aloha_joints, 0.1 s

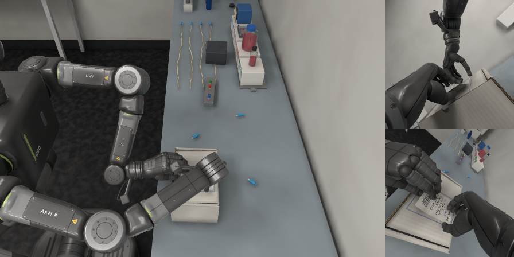R joints 79 17 -67 57 94 -75 -49, 589 -47 128, 0 -5 -100, 12 99 -5, 36, tips 15 22 124, 21 72 125, 4 72 125, -12 73 122, -28 75 109. L joints 98 -8 -138 104 11 -111 136, 511 -22 134, 83 11 -55, -55 2 -83, 17, tips 15 -31 124, 20 -63 126, 4 -63 126, -12 -63 121, -28 -66 110. Torso joints 285. Base. Camera 537 -657 1018, 0 69 -72, 100 0 0
[1.718, -0.132, -2.402, 1.817, 0.187, -1.930, 2.382, 0.17, 0.015, -0.031, 0.124, 0.020, -0.063, 0.126, 0.004, -0.063, 0.126, -0.012, -0.063, 0.121, -0.028, -0.066, 0.110, 1.377, 0.298, -1.176, 0.991, 1.639, -1.304, -0.863, 0.37, 0.015, 0.022, 0.124, 0.021, 0.072, 0.125, 0.004, 0.072, 0.125, -0.012, 0.073, 0.122, -0.028, 0.075, 0.109, 0.285, 0.000, 0.000, 0.000]

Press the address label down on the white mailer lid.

[1.717, -0.132, -2.401, 1.816, 0.187, -1.928, 2.381, 0.17, 0.016, -0.031, 0.124, 0.020, -0.063, 0.126, 0.004, -0.063, 0.126, -0.012, -0.063, 0.121, -0.028, -0.066, 0.110, 1.365, 0.300, -1.176, 0.992, 1.633, -1.296, -0.868, 0.37, 0.015, 0.021, 0.125, 0.021, 0.072, 0.125, 0.004, 0.072, 0.125, -0.012, 0.073, 0.122, -0.028, 0.075, 0.109, 0.285, 0.000, 0.000, 0.000]
